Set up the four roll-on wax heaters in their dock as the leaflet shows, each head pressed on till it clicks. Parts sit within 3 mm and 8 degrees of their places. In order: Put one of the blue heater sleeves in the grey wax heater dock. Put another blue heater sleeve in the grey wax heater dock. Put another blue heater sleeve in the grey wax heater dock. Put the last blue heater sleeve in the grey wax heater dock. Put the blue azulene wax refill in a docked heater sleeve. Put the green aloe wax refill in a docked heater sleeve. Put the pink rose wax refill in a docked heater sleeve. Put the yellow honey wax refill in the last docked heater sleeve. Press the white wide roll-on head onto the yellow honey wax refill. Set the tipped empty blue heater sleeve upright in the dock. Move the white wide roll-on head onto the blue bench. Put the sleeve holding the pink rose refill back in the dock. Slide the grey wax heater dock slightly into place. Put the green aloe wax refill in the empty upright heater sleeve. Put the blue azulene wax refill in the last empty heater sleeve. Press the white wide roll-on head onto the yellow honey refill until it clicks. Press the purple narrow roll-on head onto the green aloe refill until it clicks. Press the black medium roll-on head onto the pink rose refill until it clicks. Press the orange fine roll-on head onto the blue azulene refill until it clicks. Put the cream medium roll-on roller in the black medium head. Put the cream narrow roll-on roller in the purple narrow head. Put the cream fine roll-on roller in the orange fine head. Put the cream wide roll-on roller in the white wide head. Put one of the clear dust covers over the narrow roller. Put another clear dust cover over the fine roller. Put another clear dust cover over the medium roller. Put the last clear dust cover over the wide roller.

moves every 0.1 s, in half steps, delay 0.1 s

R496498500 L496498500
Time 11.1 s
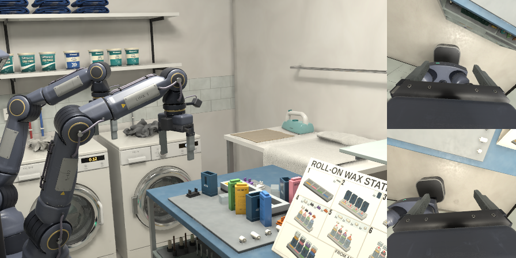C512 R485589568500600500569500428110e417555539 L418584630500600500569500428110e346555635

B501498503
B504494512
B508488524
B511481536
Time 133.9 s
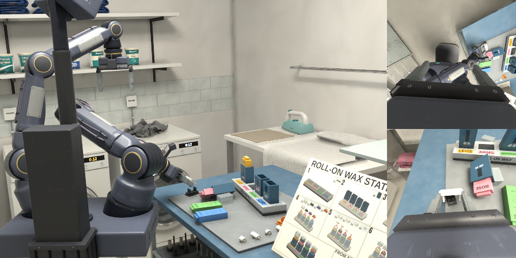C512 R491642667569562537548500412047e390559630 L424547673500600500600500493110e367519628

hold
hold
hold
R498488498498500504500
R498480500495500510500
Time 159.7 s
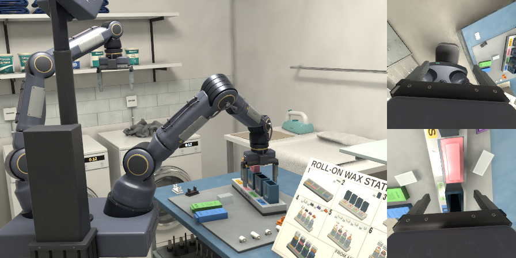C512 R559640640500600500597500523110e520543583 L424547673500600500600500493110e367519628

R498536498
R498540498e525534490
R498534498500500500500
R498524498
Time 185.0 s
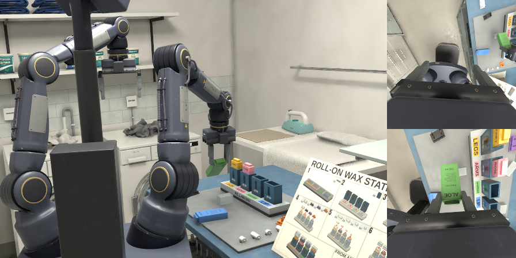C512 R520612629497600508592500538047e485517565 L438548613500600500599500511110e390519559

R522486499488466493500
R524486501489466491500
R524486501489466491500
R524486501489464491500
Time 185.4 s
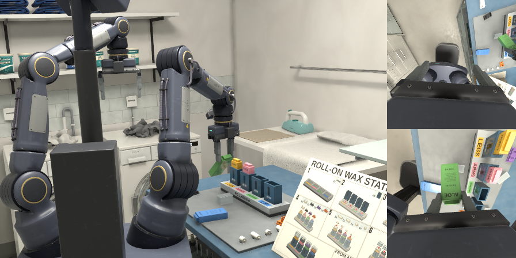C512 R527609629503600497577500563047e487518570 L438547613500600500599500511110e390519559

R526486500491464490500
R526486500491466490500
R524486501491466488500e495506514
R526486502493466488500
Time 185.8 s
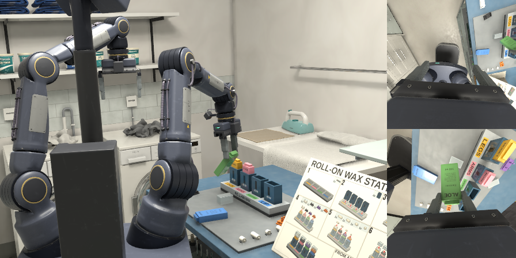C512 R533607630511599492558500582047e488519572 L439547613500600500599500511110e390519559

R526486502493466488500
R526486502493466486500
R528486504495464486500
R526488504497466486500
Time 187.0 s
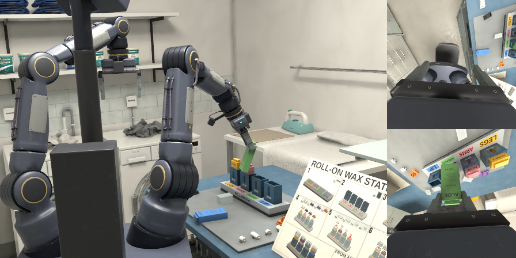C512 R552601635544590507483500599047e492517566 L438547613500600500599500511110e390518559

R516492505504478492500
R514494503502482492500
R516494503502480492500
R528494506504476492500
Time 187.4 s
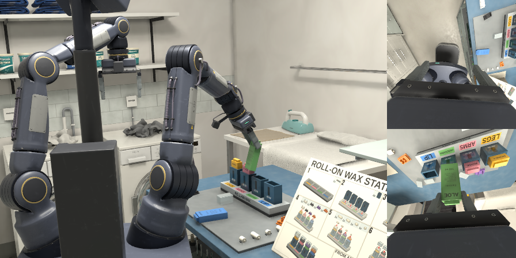C512 R556600636547587516467500594047e495517563 L438547613500600500599500511110e390518559

R539498510505476490500
R531514508504484494500
R514526503502492498500
R502526500
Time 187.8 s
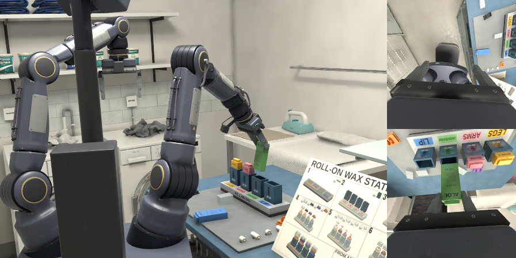C512 R562603638548584524456500590047e498517564 L439547613500600500599500511110e390518559

R500520496
R498510496
hold
hold
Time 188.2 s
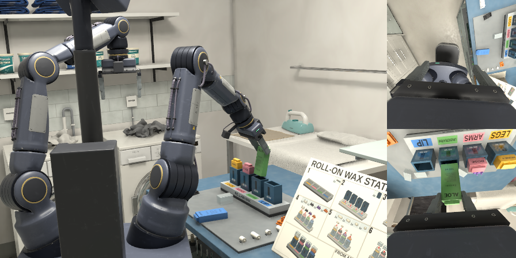C512 R562606638548584524455500590047e498518566 L438547613500600500599500511110e390518559

R498498498
hold
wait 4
R496494496
hold
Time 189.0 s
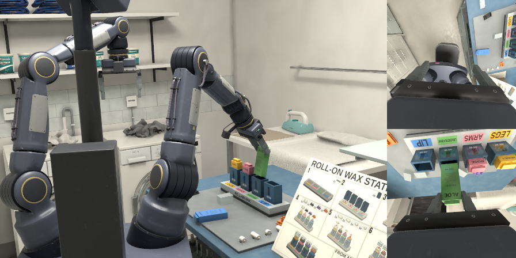C512 R562606638548584524455500590047e498518565 L438547613500600500599500511110e390518559

R496496496
hold
R498498498
hold
R498504498
R498510496
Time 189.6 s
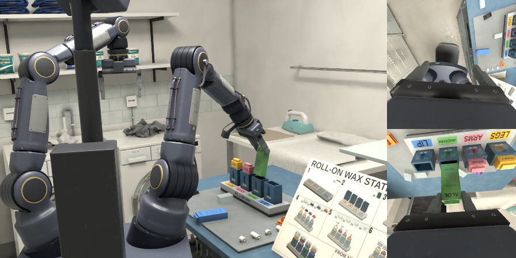C512 R562606638548584524455500590047e497518565 L438547613500600500599500511110e390518559

R498510496
R498506496
R500502498498500500500
R502500500500500498500e491504513
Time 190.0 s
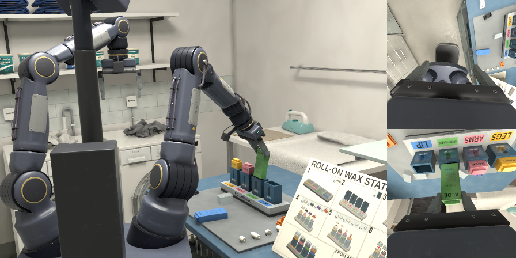C512 R562609638548584524455500590047e497518567 L438547613500600500599500511110e390518559

R496502496505500488500
R483502491509500481500
R486498493507500486500
hold
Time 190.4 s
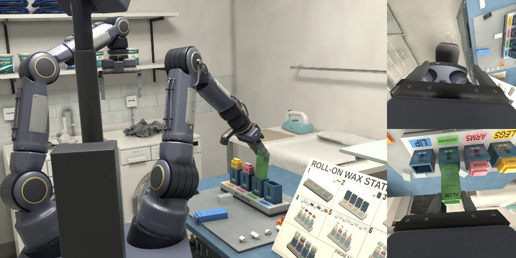C512 R560609637555579527455500589047e489518569 L438547613500600500599500511110e390519559

hold
hold
R498498496
hold
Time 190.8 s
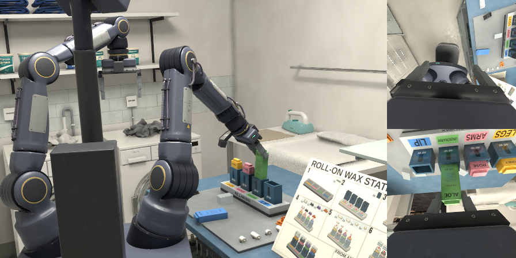C512 R561609637556578528455500590047e489518569 L439547613500600500599500511110e390519559

R492502496504500494500
R486510493507500484500
R481520491509500483500
R488534493505500490500
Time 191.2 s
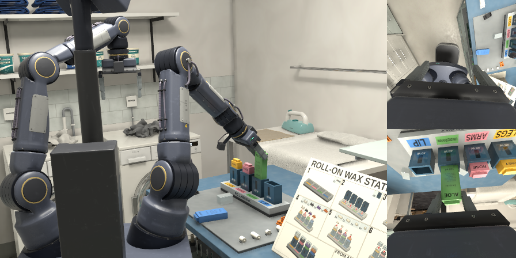C512 R559611636561573530455500590047e478521575 L439547613500600500599500511110e390519559

R498546496
R500556496
R500550496
R498538498
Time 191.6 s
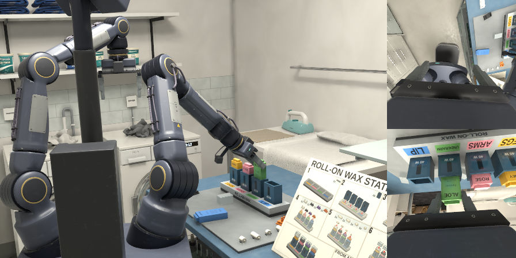C512 R558621636563571531456500590047e474526584 L438547613500600500599500511110e390519559

R498522498
R498514496
R498506496
R498500498
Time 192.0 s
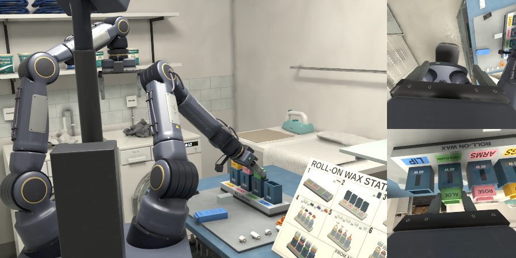C512 R558627636563571531456500590047e472531590 L438547613500600500599500511110e390519559

hold
hold
R498498498500500500510
R498498498500500500507
hold
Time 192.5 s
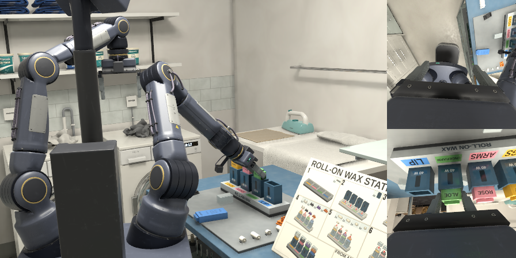C512 R558627636563571531456500590048e472531590 L438547613500600500599500511110e390519559

hold
hold
R500498498
hold
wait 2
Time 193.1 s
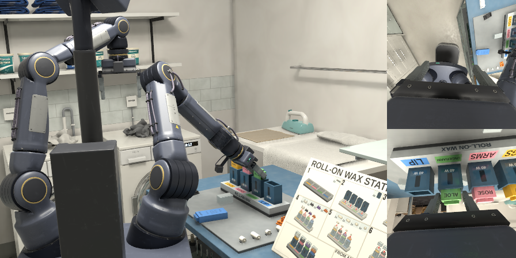C512 R558628636563571531456500590054e472531590 L438547613500600500599500511110e390519559

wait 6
Re512494495
hold
R498496498500500500504
R498488498e523482479
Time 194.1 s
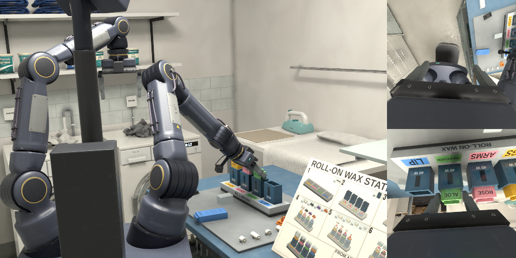C512 R558627636563571531456501590054e474530589 L438547613500600500599500511110e390518559

R498474498e536470462
R500454498e552456437
R498438496
R487442489500510504500
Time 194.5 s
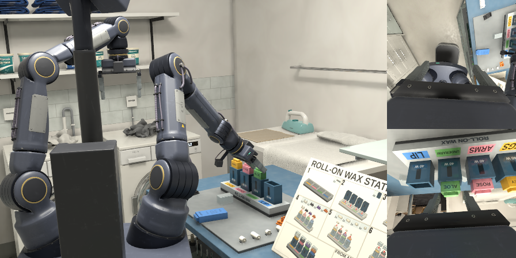C512 R558621636563571531456501590058e481524581 L438547613500600500599500511110e390518559

R477456481496520508500
R471474480495526512500
R471488478495530514500
R471494478497534516500
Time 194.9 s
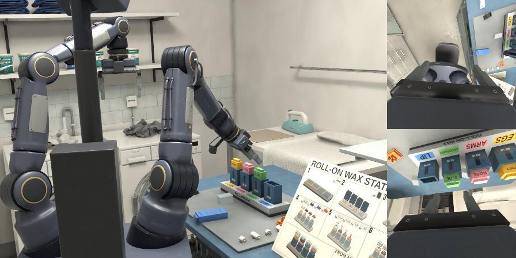C512 R554613633562576520470500595058e490518567 L438547613500600500599500511110e390519559

R473498480497534516500
R473500480497536516500
R473500480499536516500
R473500482501534516500
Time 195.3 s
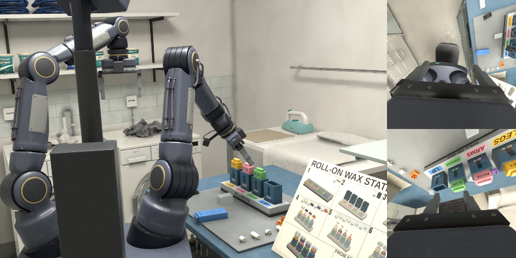C512 R547613628554584501499500600058e491518568 L438548613500600500599500511110e390519559

R473500482501534516500
R471502482501534516500
R473502482503534516500
R473502482505534516500
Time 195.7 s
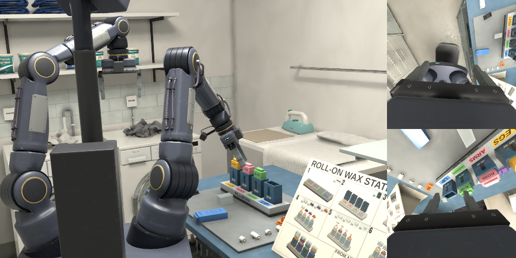C512 R542613625544589490521500598058e492518569 L438547613500600500599500511110e390518559

R471504484505534516500
R471504484505534516500
R471504484507534514500e498500498
R471504484509536514500
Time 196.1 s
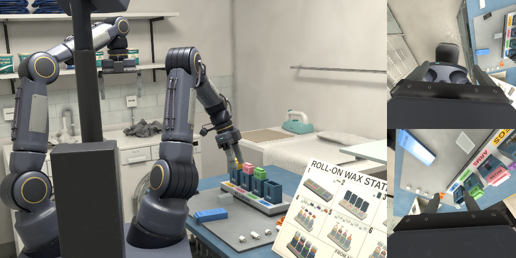C512 R536614622528595484549500587058e493518568 L438547613500600500599500511110e390519559

R471504486509534514500
R473506486511534513500
R473506488511534511500
R473504488511534511500
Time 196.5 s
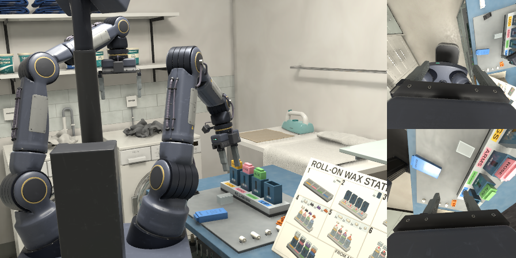C512 R530616619516598486567500574058e494518566 L438547613500600500599500511110e390519559

R471506488513534511500
R473506490513534509500
R473506490513534509500
R473506490515534509500
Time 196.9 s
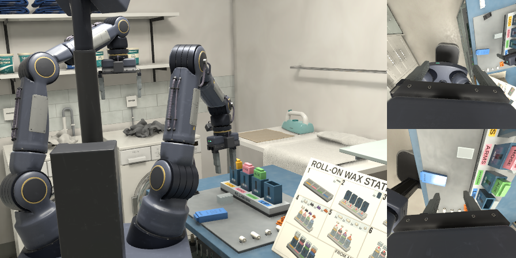C512 R525617617505600492584500554058e496517561 L438547613500600500599500511110e390519559

R475506489516534507500
R475508489516534505500e516496463
R475508489514534505500
R475508491514534505500
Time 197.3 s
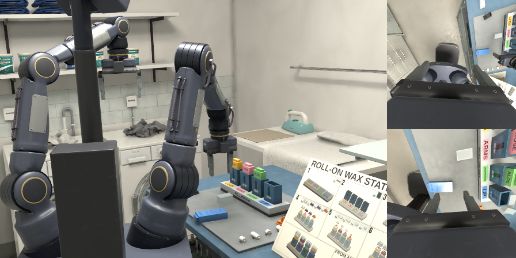C512 R519620615499600504596500528058e501515552 L438547613500600500599500511110e390519559

R479508489516534503500
R481508489516534501500
R479508489516534501500
R479508491516536501500
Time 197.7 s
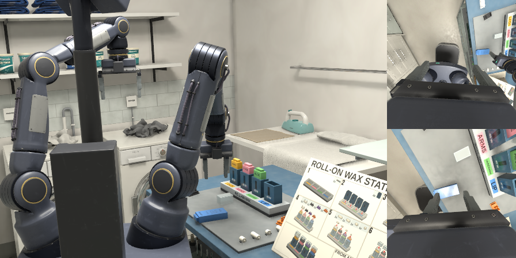C512 R515622613500599516600500502058e516519540 L438547613500600500599500511110e390519559

R482508493518534499500
R479510491516536497500
R479510489516536497500
R483510489516536497500
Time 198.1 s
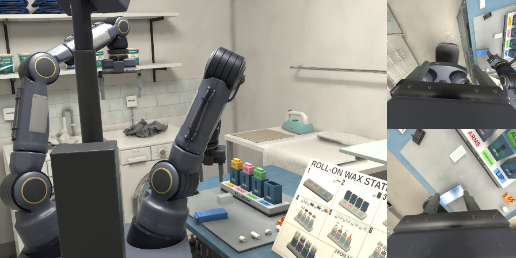C512 R511624612506596526598500480058e521521535 L438547613500600500599500511110e390519559

R483510491516536495500
R483512491516534493500
R483512489516534493500
R487512489514536493500
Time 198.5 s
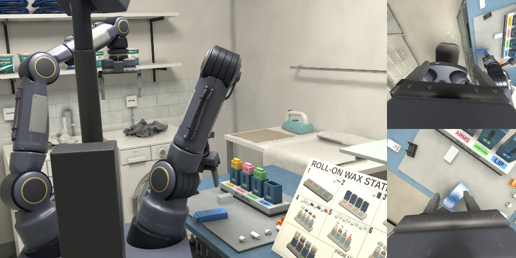C512 R508627611518592535590500456058e518520536 L438548613500600500599500511110e390519559

R487512489514536491500
R487514491514536491500
R487514491514536491500
R489514489513534489500
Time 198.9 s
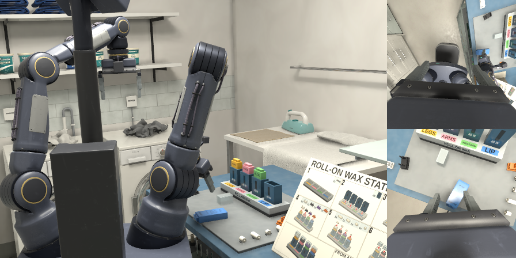C512 R505631609535586537573500431058e506516547 L438548613500600500599500511110e390519559

R489514487511536487500
R489516487509536487500e396496566
R491518488509534487500e387504561
R493516490509528489500e407510550
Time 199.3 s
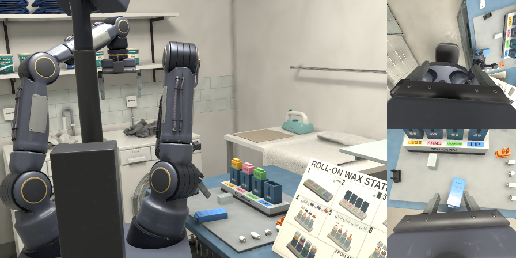C512 R504634607550580533555499417058e491515558 L438547613500600500599500511110e390519559

R495514490506524492500e428514540
R496510492504520492500e444514531
R496512492504520492500
R495526490504520492500
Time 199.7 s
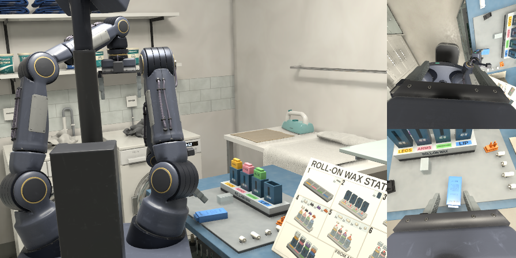C512 R503637605562574525538500407058e471519568 L438547613500600500599500511110e390519559

R495540490503522490500
R496540492504516492500
R498528496502506498500
R500512496
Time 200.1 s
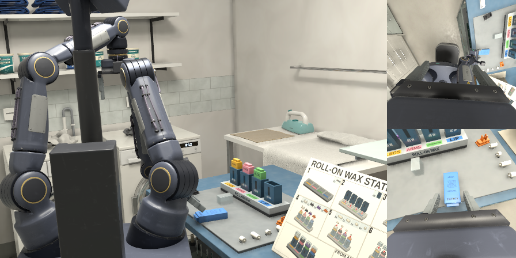C512 R502645604569570519527500404058e457527578 L438548613500600500599500511110e390519559

R500504498
hold
hold
hold
hold
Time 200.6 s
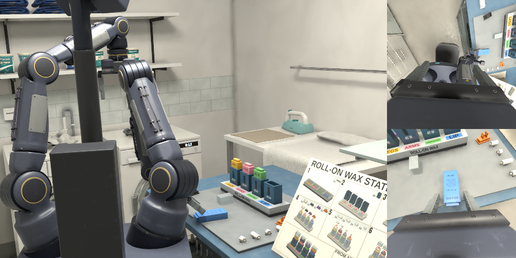C512 R502646604568571520528500404058e456527579 L438547613500600500599500511110e390519559

hold
hold
R502500498
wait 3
R500506498
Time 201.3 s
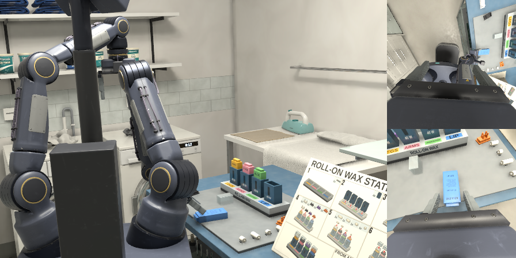C512 R502646604568571520528500404058e456528579 L438547613500600500599500511110e390519559

R500514498
R498524498
R498530498e432540510
R500526498500498500500e416544497
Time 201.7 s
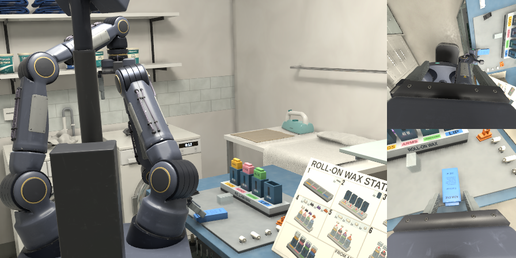C512 R502651604568571519527500404058e448533582 L438547613500600500599500511110e390519559

R498514498e435534490
R500506498e467518492
Re490506497
R500500498
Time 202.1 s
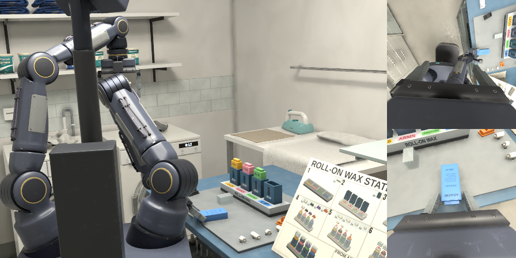C512 R502653604568571520528500404058e439538580 L438547613500600500599500511110e390519559

R500500498500500500485
hold
R500500498
hold
R500500498
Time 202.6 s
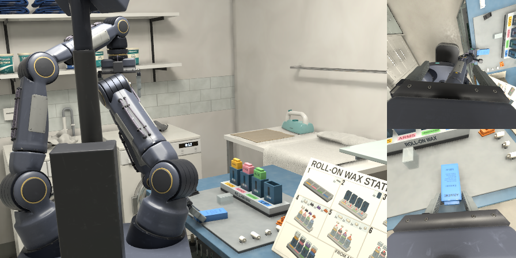C512 R502653604568570520528500404048e439538580 L438547613500600500599500511110e390519559

hold
R500500498500500500494
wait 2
R500494498e500496494
R500488498e499490486
R500478498e505482478
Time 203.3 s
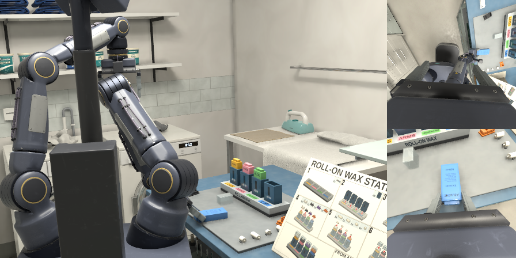C512 R502652604568571520528500404047e439537579 L438548613500600500599500511110e390519559

R500470498e508474471
R500466498e514472471
R500470498e517474475
R502480498e513484483
